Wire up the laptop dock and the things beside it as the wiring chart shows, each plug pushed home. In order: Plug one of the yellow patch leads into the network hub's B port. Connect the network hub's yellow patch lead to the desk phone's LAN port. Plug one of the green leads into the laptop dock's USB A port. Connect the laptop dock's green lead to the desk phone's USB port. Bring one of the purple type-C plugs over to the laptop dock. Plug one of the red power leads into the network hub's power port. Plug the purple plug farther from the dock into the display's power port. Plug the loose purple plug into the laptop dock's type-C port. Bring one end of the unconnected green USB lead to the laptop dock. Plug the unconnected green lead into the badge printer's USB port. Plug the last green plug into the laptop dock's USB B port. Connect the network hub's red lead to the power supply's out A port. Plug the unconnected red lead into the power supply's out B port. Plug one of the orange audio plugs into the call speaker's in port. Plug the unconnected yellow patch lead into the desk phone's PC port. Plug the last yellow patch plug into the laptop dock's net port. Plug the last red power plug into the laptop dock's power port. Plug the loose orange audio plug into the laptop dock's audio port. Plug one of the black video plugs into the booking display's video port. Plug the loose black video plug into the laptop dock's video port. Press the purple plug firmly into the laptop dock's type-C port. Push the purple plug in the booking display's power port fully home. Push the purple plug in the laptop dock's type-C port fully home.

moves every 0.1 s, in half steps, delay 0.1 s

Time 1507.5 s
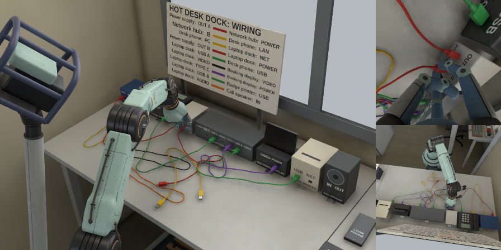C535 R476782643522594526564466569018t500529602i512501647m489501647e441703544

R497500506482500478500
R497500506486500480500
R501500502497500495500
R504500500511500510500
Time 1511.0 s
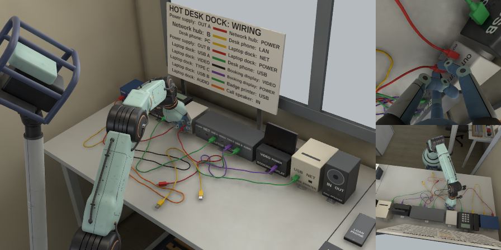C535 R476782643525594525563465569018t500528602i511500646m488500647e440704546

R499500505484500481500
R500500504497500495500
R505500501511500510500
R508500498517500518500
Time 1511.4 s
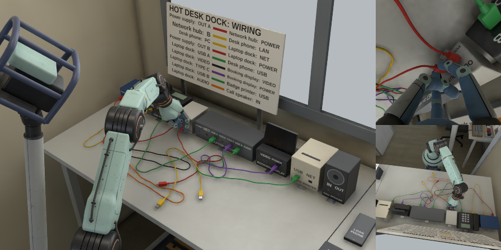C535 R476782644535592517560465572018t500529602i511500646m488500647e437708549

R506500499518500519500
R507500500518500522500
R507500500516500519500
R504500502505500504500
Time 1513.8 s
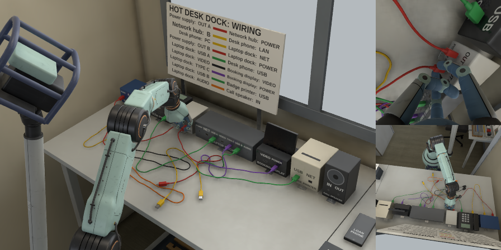C535 R477782643518593532566465566018t500529602i511499646m488499646e442702543

R499502505483500480500
R497502506483500480500
R498500508482500478500
R500500507484502481500
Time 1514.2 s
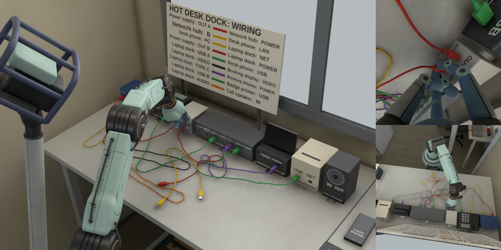C535 R477782643529593522561464570018t500528602i511499646m488499647e439705547

R502502503497502495500
R505500501511500510500
R508500498517498518500
R506502499519500521500
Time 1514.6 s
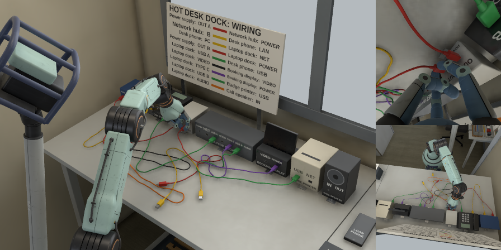C535 R477781644532593520561464571018t500529602i511499646m488499646e438707548

R506502499518500522500
R507500500516500519500
R504500502505500504500
R500500504490500487500
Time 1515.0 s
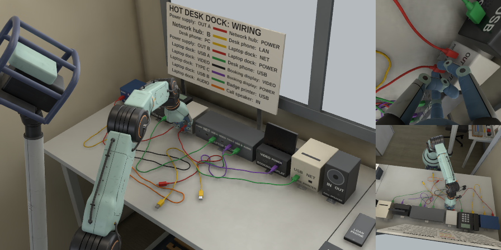C535 R477782643518593532566465566018t500528602i511499646m488499646e442702543

R497502506483500480500
R497502506482500478500
R497502506482500478500
R497502506484500481500
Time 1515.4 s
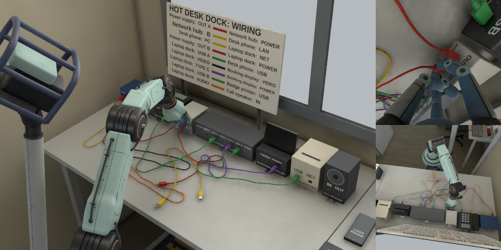C535 R477782644529593523562464570018t500529602i511499646m488499647e439706547

R502500503497500495500
R505500501508500509500
R506498499513500514500i495511501m506511500
R504500500512500512500i493517501m509516499
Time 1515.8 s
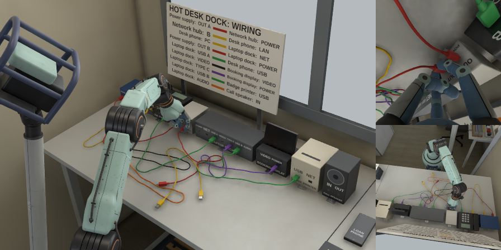C535 R477782644532593520560464571018t500529602i511499646m488499646e438707549

Ri492519500m510517498
Ri487516497m515514495
Ri484508495m517505494
Ri483502493m519498492
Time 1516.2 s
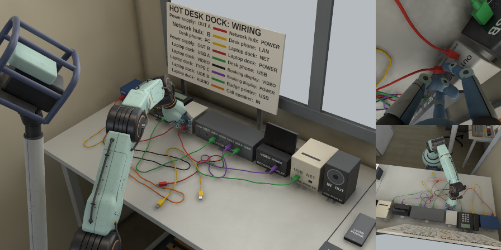C535 R477782643527593524562464569026t500528602i512513649m488513648e439705546

hold
hold
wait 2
R500500500
hold
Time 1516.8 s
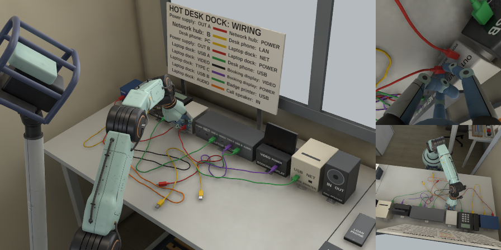C535 R477782644527593524562464569026t500529602i512512649m489513648e439705546

R498500501
hold
hold
hold
hold
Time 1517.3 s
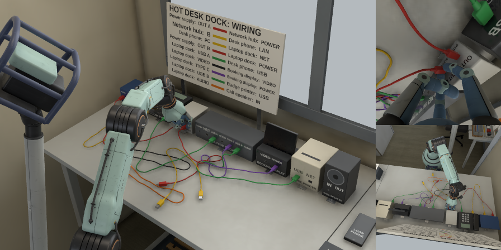C535 R477782643527593524562464569026t500529602i512513649m488513649e439705546

hold
hold
R500502500
hold
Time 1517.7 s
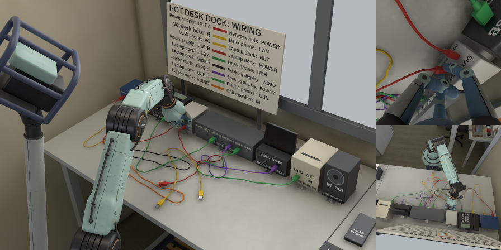C535 R477782643527593524562464569026t500529602i512513649m488513649e439705546

R500502500
R501504502
hold
hold
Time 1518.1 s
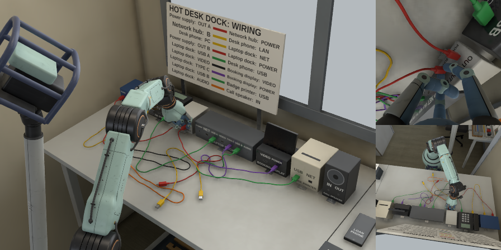C535 R477782643527593524562464569026t500528602i512513649m488513649e439705546

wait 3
Ri512495497m501500500
Ri519493498m501500500
Ri520490497
Ri505498499m500501500
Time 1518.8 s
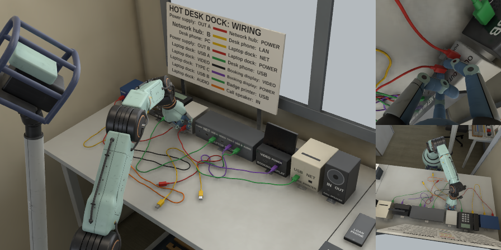C535 R477782643528593524562464569031t500528602i523507647m488513649e439705546

Ri494503500m501501500
Ri485507501m502502499
Ri484507501
Ri494501500m504502498
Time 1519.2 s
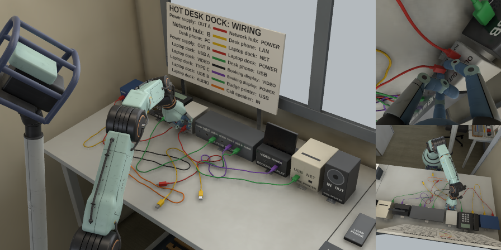C535 R477782643527593524562464569028t500529602i516511647m487513649e439705546

R500500500i502497500m505501498
Ri506495499m507500498
Ri508494498m508499498
Ri503498499m507498498
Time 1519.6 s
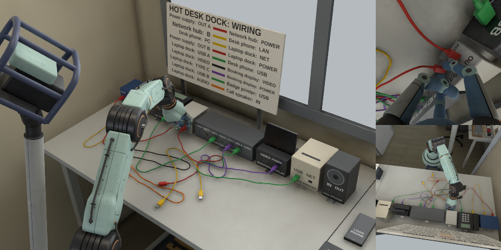C535 R477782643527593524562464569027t500528602i517508646m489514648e439705546

Ri499502500
Ri497503501m503499499
Rm501499500
Rm499500500
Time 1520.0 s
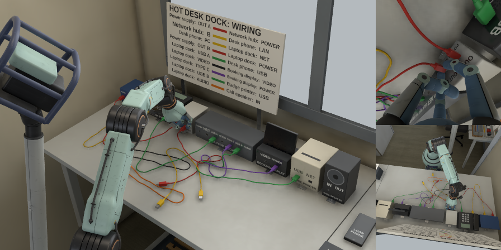C535 R477782643527593524562464569027t500529602i518509646m491512648e439705546

Ri499501500m498501501
Rm497501500
Rm496499499
Rm496498498
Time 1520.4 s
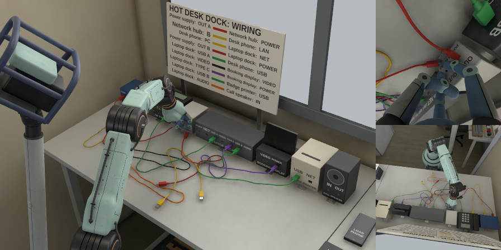C535 R477782643527593524562464569027t500528602i517510647m488513649e439705546

R499500498m496498499
R494498494
R491498489m498499500
R490496487
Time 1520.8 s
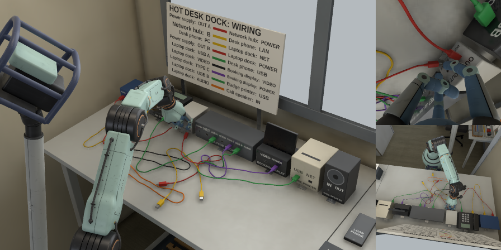C535 R476782643527593524562464569028t500529602i517510647m484510647e439704546

R489498485499498503500
R492500486498492504500
R496500486498486504500
R499500487496480505500
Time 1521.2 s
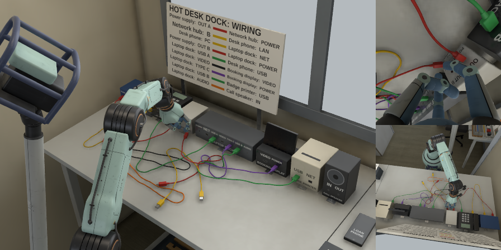C535 R474782640525594525560465572028t500529602i517510647m484510647e439701543

R503502489494476506500
R507504492492472507500
R509506492492472507500
R509506495492472507500
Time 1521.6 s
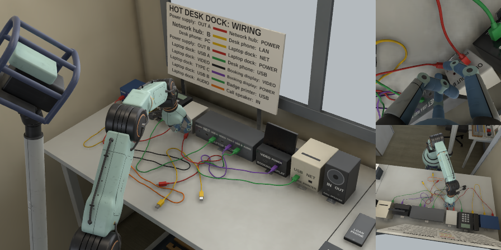C535 R474782637516596524546471584028t500528602i517510647m484510647e441700541

R509506495492474507500
R510506497494480506500
R508504498498484504500
R503504498
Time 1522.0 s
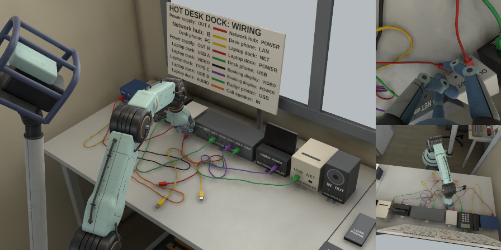C535 R476784636507597522532477592028t500529602i517510647m484510647e443703543

hold
R500500500
hold
hold
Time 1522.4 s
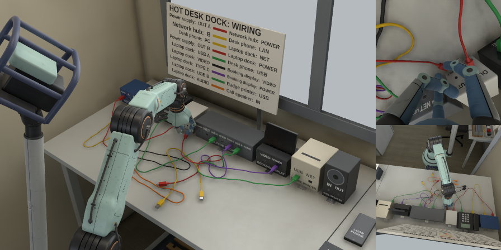C535 R476784636506597522530477593028t500529602i517510647m484510647e444703543

hold
Ri497498500m503498499
hold
Ri497498500m503498500
Rm501499500
hold
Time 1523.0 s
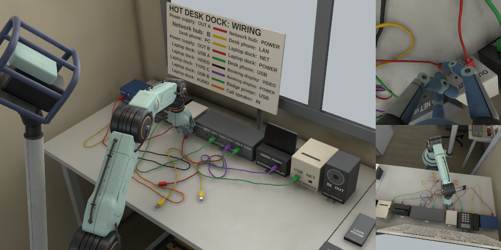C535 R476784636507597522530477593024t500528602i514508647m486508647e444703543

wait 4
R501504497
R501506497
R501508497
R501510497
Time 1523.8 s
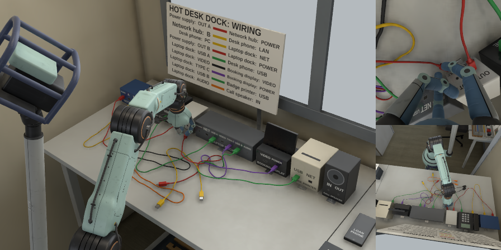C535 R476785636506597522530477593023t500528602i513508647m487508647e444703542

R502508496
R502506496501498497500
R501504497
R498502501500500500500
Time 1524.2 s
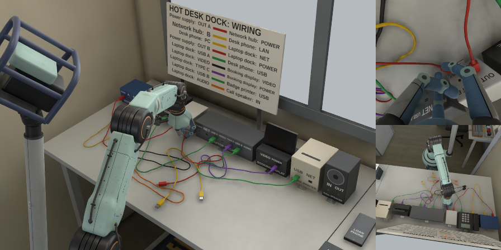C535 R477786635507597522529476593023t500529602i513508647m487508647e444703542

hold
hold
hold
R502502499
R502506499
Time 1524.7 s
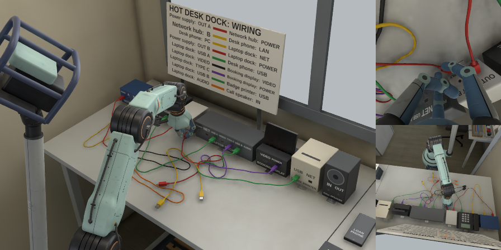C535 R477787635507597522529476593023t500529602i513508647m487508647e444703542

R500508500
R500508500
R500510500
R500510500
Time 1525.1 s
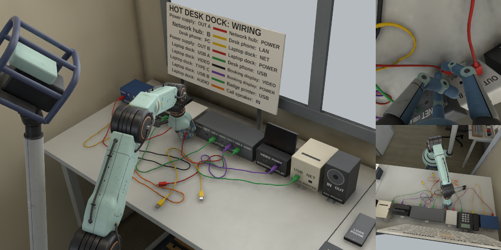C535 R477788635507597522529476593023t500529602i513508647m487508647e444703542

R500510500
R500508500
R500500500
hold
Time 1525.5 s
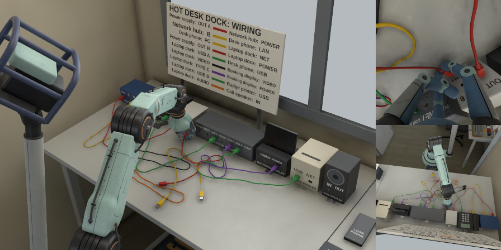C535 R477789635507597523529476593023t500529602i513508646m486508646e444703543

hold
hold
hold
Ri501500501
hold
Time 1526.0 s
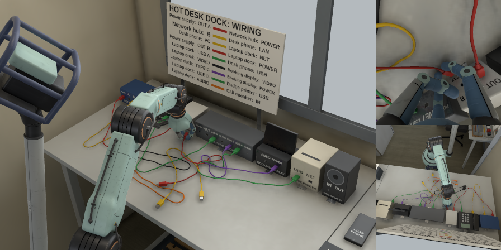C535 R477789635507597522529476593023t500529602i513508646m486508646e444703543

R500498500
hold
hold
Ri498499499m503498500
Ri492495498m508495499
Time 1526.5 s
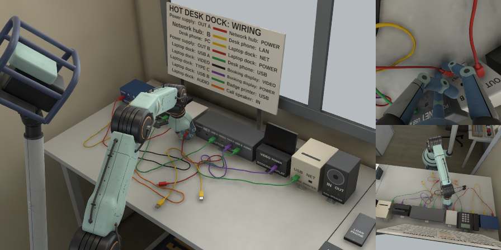C535 R477789635507597522529476593024t500529602i514508647m487508646e444703543

hold
Ri494497499
hold
hold
